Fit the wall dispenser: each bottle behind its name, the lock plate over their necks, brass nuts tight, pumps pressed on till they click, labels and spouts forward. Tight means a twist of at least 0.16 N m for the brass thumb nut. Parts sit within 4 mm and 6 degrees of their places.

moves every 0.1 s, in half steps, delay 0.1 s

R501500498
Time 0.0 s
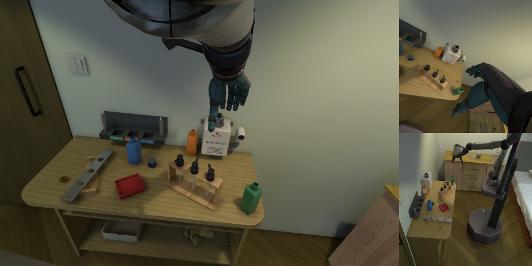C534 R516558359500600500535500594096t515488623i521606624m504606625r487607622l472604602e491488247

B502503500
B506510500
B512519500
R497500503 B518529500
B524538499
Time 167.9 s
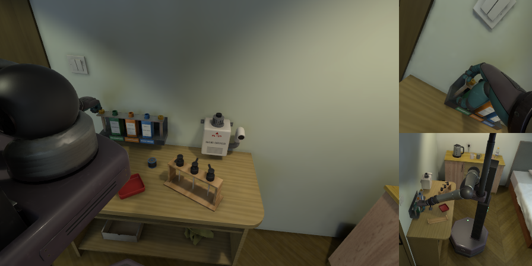C534 R389620451502593537506463593052t515514624i523580625m506580626r490540566l479540559e356530344

R503476501498496501500
R508472512492480500500t500505500i500495500m500494499e524436551
R515474521483462499500t500504500i500495500m500496500e554408601
R522480529477448499500t500504500e581396634
R525484532472440498500t500502500i500499500m500499500e600398641
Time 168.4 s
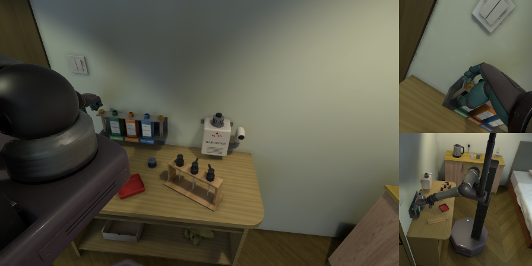C534 R390616453499595532494468594038t515520624i523573625m506573625r490540566l479540559e362518356

R523484535471434494500t501512498i500494499m500494499r500500498l500500499e608414632
R523486533472434492500t501504499i500497499m500497499r500500499l500499500e607436616
R523488533474436489500t501514497i499492499m500493498r500500498l500500498e595460596
R523496528476442491500t499495501i500503501m500503501r500500501l500500501
R518508517483458493500
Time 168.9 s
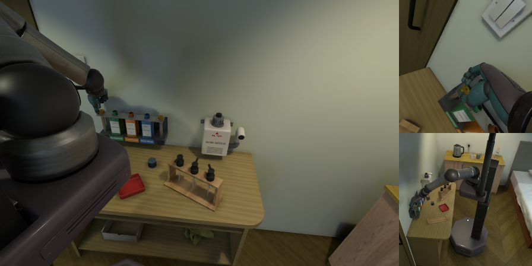C534 R394614460494599512453487587021t516531622i523566624m506566624r490540564l479539558e381506378

R513518509
R506516500t500496501
hold
hold
hold
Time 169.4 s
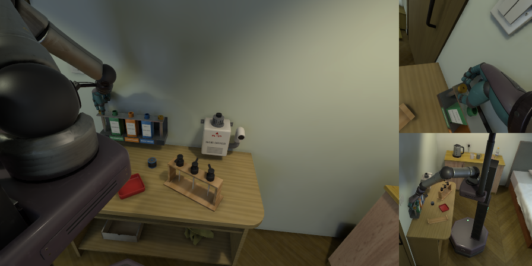C534 R395617461496600506441493580034t515522624i523571626m506571625r490540566l479539560e385507383

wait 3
R499498496
hold
hold
Rt500506500i500494500m500495500
hold
Rt500506500i500494500m500495500
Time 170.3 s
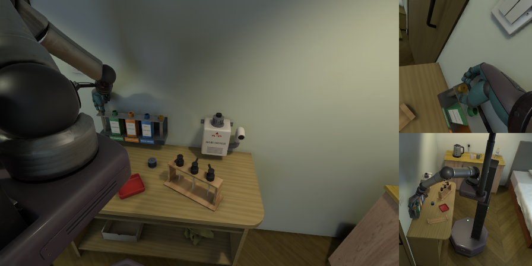C534 R395617461496600506441493580026t515526625i524567626m506568625r490540566l479539560e385507382

Rt500505500i500494500m500495500
Rt500502500i500494500m500495500
Rt500500499i500494500m500495500
Rt500502499i500498499m500499499
Rt501516496i499494498m500494497r500500499l500500499
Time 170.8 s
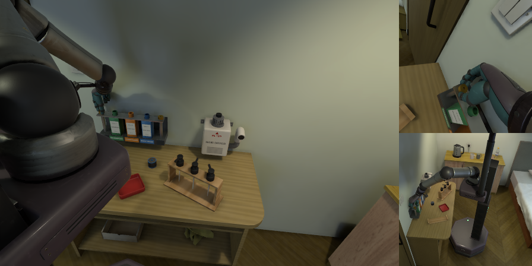C534 R395617461495600506441493580020t515527624i524561626m506563625r490540566l479539560e385507382

Rt503529490i498488495m499489494r500500497l501500497
Rt504537484i497483493m499484492
R502498499500508500500t504534485m499483492r500500497l501501497
R502498499500522500500r500500497l501500498
R500498500500536500500l500500498
R502498499500546500500r500500497l500500498
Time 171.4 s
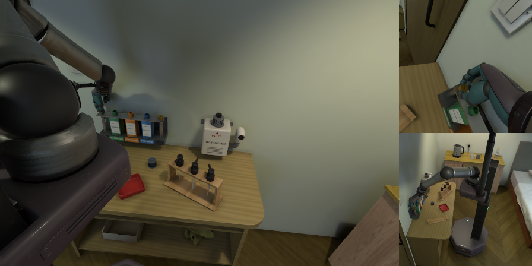C534 R395617461496600506448493585016t515531624i524560625m507563625r490540561l479540555e383507381

R502496499500550500500e473492467
R502496499500552500500r500501497l500501498
R502496499502552499500
R502498499502552499500
R502498499502552499500t504534485r499501498l500501498
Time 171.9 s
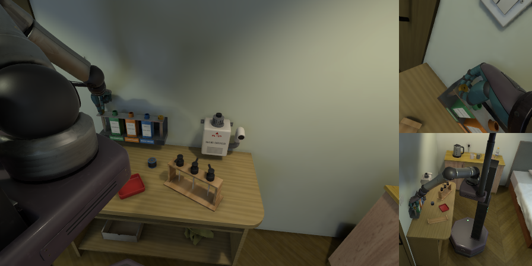C534 R395617461498600506477493597016t515531624i524560625m507563625r490541558l479541553e379505375

R504498499500550500500
R504496499499550498500
R504498501499552498500t506534485r500502499
R506498500499552498500
R506498500500552500500
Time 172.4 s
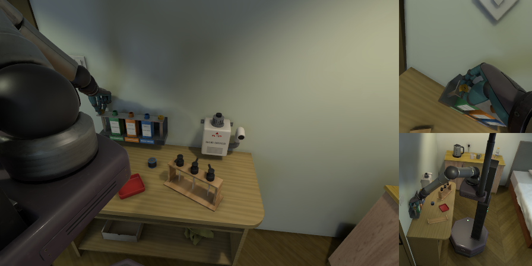C534 R395617461501600506511493599015t512531624i524559625m507563625r490542556l478542551e380501373

R506498498500544500500
Rt509534485
hold
hold
hold
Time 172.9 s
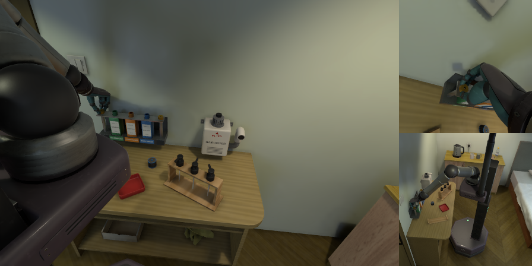C534 R395617461502600506532494594015t512531624i524559625m507564625r490543556l478542551e381500374

hold
R508498498502514499500t510534485i497486494m498481491
R508498498500526500500
R508498498499536498500e507500510
R508498498499540498500t511534484e510502514
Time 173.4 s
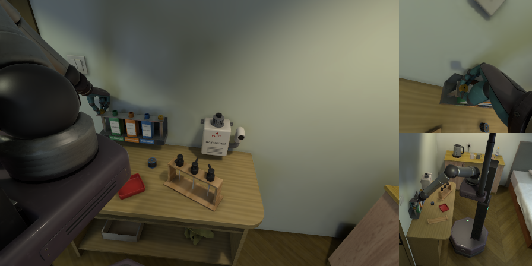C534 R395617462502600506540493592015t512531624i523559625m507564625r490543556l478542551e381500374

R508498498499542498500
R507498496500540500500
R507498496500530500500
hold
Rt512534484
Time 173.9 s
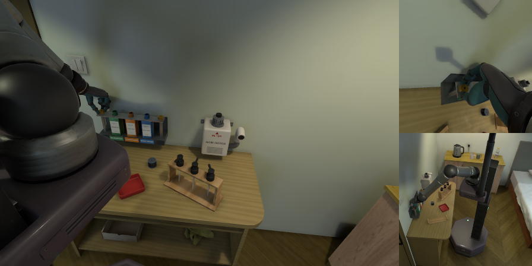C534 R395617462504600505560494580015t512531624i523559625m508564625r490543556l478542551e382501376

hold
hold
Rt510527490i498489496m498485493
Rt503509498i499496499m499495498
Rt500499500i500501500m500501500
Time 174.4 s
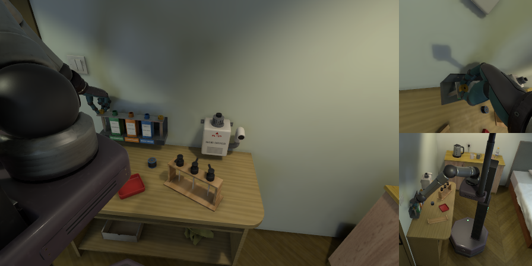C534 R395617462504600505562494579016t513531624i524559625m507564625r490543556l478542551e382501376

R507498496t500497500i500503500m500503500
Rt500496500i500505500m500505500
Rt502491500i500511500m500509500r500498504l500499504
Ri499511500m499505500l500499503
Rt502496500i499507500r500498507l501498506
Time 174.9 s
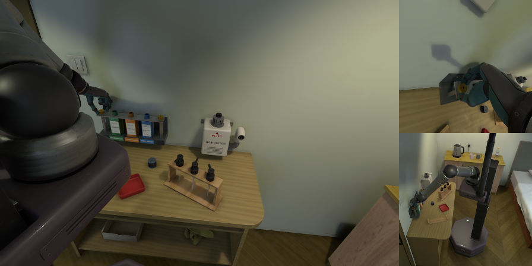C534 R396617461504600505562494578032t513523624i524568625m507572626r490542558l478541553e382501376

Rt501500500i500501500m499499500r500500504l500499503
Rr500500502l500500503
Rt501501500r500500502l500500502
hold
Rr500500502
Rr500500502l501500501
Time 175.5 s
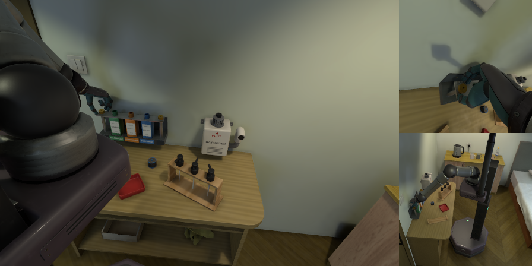C534 R396617461504600505562494578035t515522624i524572625m506572626r490541565l479539559e382501376

hold
R501496497t500496500i500504500m500504500r500499501
R503484497500506500500
R507470496500512500500
R521454487499526498500
R542448472499538498500
R574458454499548498500
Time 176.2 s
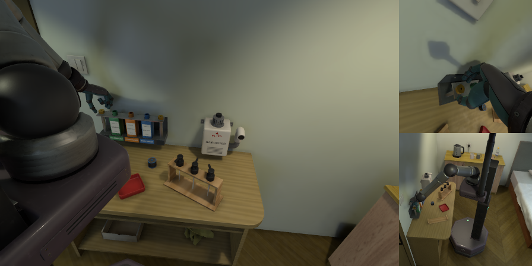C534 R397612461505600505568493573043t515518624i524575625m506576626r490540566l479539559e383498375

R599472436499554498500
R619488425499558498500
R628494421499560498500
R630496420497560499500
R630498418497558499500e530482516
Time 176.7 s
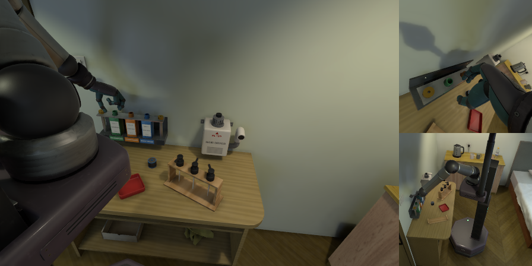C534 R418608448507600502590493542043t515518624i524575625m506576626r490540566l479539559e386492374

R630498418497558497500e536484522
R630498418497558499500e539486526
R632498419497558499500
R632498419497558499500
R631498417497558499500
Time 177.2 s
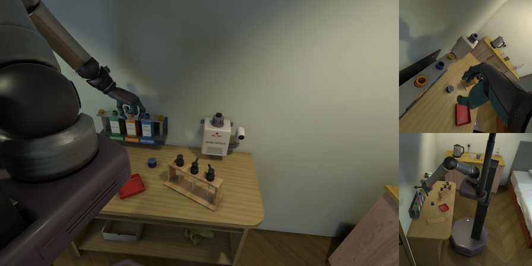C534 R444608432508600497600492503043t515518624i524575625m506576626r490540566l479539559e394489378

R630498418496560499500
R630498418496560499500
R630498420497558499500
R632498417498558501500
R632498417498558501500e591504543
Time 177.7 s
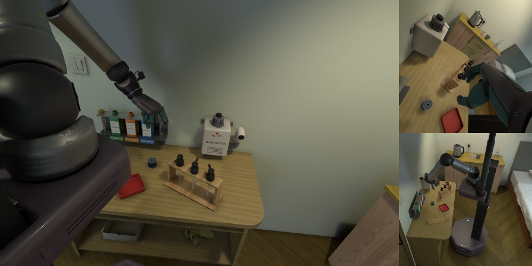C534 R473608415506600492591492460043t515518624i524575625m506576626r490540566l479539559e406489386

R631498417498558501500e600506545
R630500420498560501500
R626514421496562501500
R617534426496566501500
R591558443496562501500
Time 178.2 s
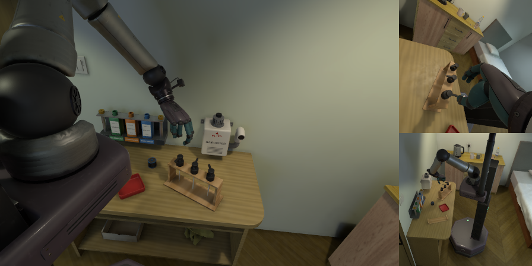C534 R498610399501599489567491426043t515518624i524576625m506576626r490540566l479539559e428493396

R563572460498556501500
R535570477500542500500
R517556486500528500500
R506534494500516500500
hold
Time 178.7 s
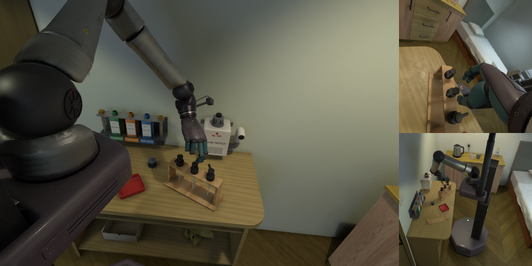C534 R506622394497599488543490410043t515518624i524576625m506576626r490540566l479539559e441505403

hold
hold
hold
R499508498
R499520498501502502500
R500534500
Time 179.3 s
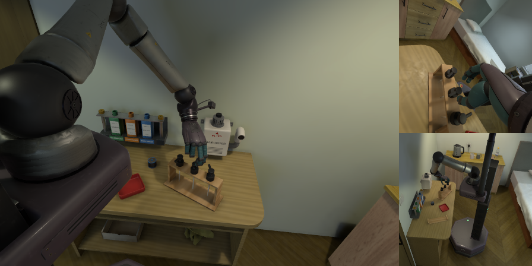C534 R506624394497599488542490410043t515518624i524576625m506576626r490540566l479539559e441507404

R500544500
R500548500500502500500
R501548497
R501540497
R501532496
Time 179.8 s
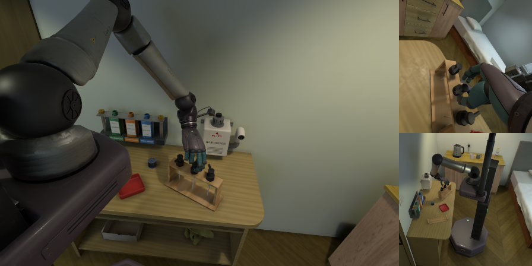C534 R506632394496599488540490409043t515518624i524576625m506576626r490540566l479539559e443514406

R501520497
hold
hold
R499500498
hold
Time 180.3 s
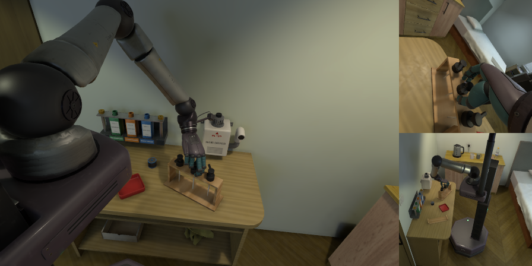C534 R506636394496599488540490409043t515518624i524576625m506576626r490540566l479539559e444516407

hold
Rt500506500i500495500m500494500
hold
Ri500495500m500494500
Rt500504500i500495500m500494500
Rt500504500i500495500m500494500
Ri500495500m500494500
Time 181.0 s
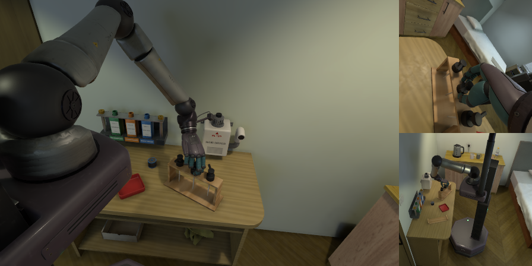C534 R506636394496599488540490409028t515525624i524567625m506567626r490540566l479539559e444516407

Rt500499500i500495500m500500499
Ri500495500
Rt500507498i499498499m500495498
Rt502519495i499495498m500490497r500501498l500500498
Rt502519495i499495498r500500497
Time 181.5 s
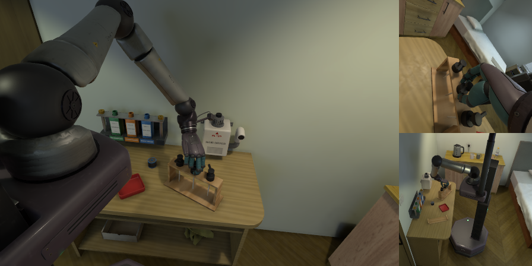C534 R506635394496599488540490409026t515524624i524564625m506565625r490540566l479539559e444516407

Rt502520495i499492498m500490497r500500497l501500497
R501492497t501520494i498491497m499489496r500500497
R501480497t501520494r500500497l501501498
R501456497t501521494r500500497l500500498
R499432498r500500497l500500498
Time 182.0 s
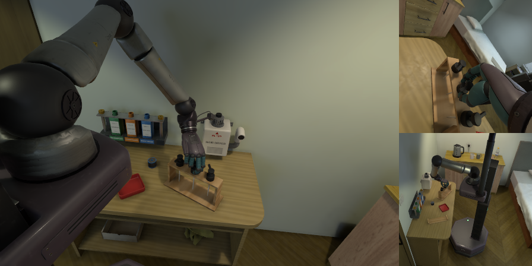C534 R506633394496599488540490409023t516526624i523564625m506564625r490540561l479540555e443514406

R499408498
R501394497r500501497l500501498
R501388497500490500500e477412461
R499390498500476500500
R494400502500456500500r499501499l500501499
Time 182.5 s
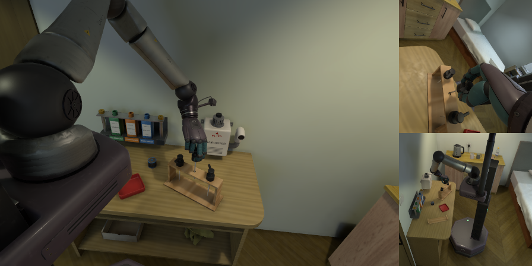C534 R506615394497599488543491410023t516526624i523564625m506564625r491541557l479541552e439498400

R488410508500440500500t501523493i499489497m500488495l500501499
R482422516500428500500t501526491i499488496m500486494r499501499
R474432525500422500500t501528491i498487496r500502499
R466444533500420500500
R459454542500418500500i498488496
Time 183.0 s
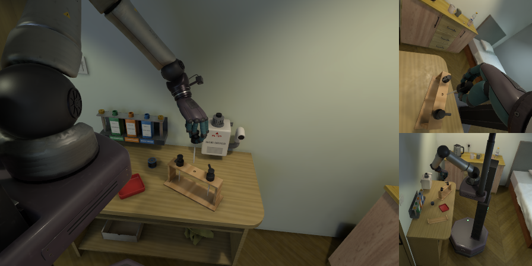C534 R502597398502599488580491441023t515527624i524564625m506564625r490543556l478542551e426483388

R450462549500418500500m500485494
R444470555500418500500
R441474560500418500500
R438478563500420500500
R437478566500420500500
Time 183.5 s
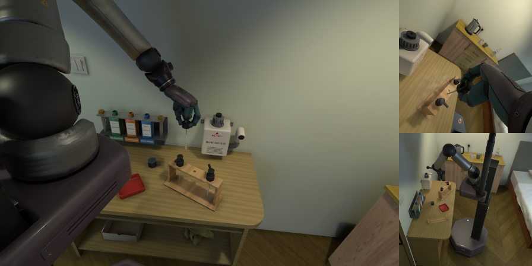C534 R493592408508599491599491488023t515527624i524564625m507565625r490543556l478542551e414475377

R436480564502420499500
R438478563502418499500
R438480563502418499500
R438478563500418500500
R436478564500418500500
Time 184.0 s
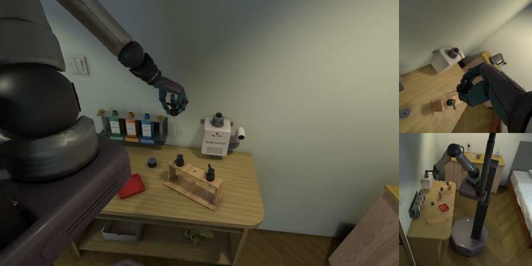C534 R481588422512599497590491543023t515527624i524564625m507565625r490543556l478542551e407472369

R438478563501418502500
R438478563501420502500
R438478565501420502500e501496496
R438478565503420501500e504498501
R438480563500418500500e513498509
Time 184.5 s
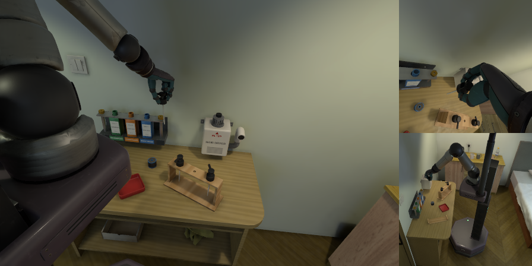C534 R467583437511599504548491587023t515527624i524564625m507565625r490543556l478542551e407470366

R440478563500418500500e527496513
R440478564501418502500t503527490m499484493
R440478563501418502500
R443482559503418501500
R448490556503418501500
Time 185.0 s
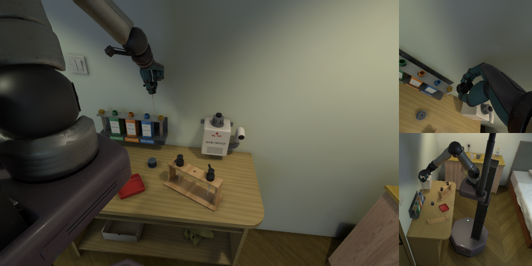C534 R455580450508599509499492600023t515527624i524564625m507564625r490543556l478542551e413470370

R458506547501420502500
R469522535501424502500e528544565
R479534521501434502500
R491536511501448502500
R497528503501466502500
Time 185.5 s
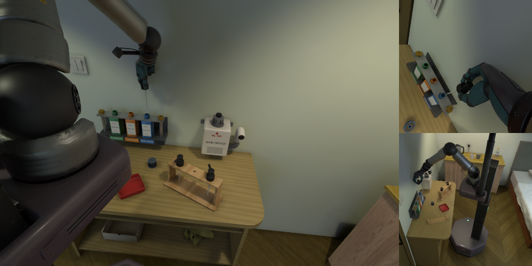C534 R447583458502599512449491586023t515527624i524564625m507564625r490543556l478542551e419477381

hold
R501506497502492499500
R501500497
hold
hold
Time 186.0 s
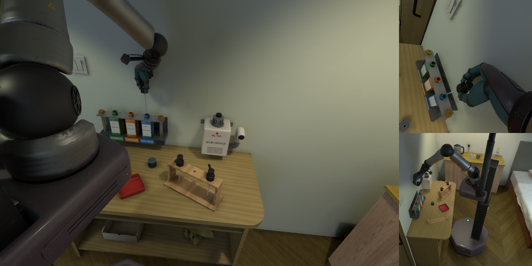C534 R447586459501599512439491579023t515527624i524564625m507564625r490543556l478542551e421479384

hold
R503502497496498501500
R505506496492494500500
R508512498492494500500
R507516496492494500500
R505516496
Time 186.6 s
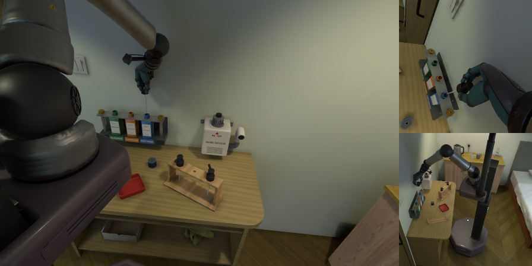C534 R448587458501600508437494578023t515527624i524564625m507564625r490543556l478542551e421481386

R503516497
R501512497
hold
hold
hold
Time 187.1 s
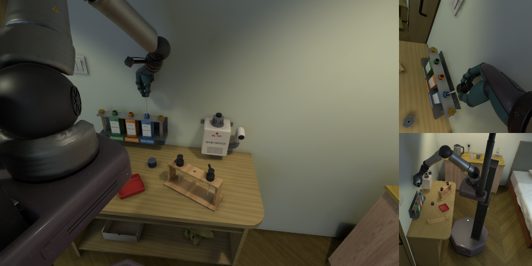C534 R448590458500600507437495577023t515527624i524564625m507564625r490543556l478542551e422483387

R501510497
R501526497
R501552497
R501574497502500499500i498489497m498484492
R501586496
R501590496
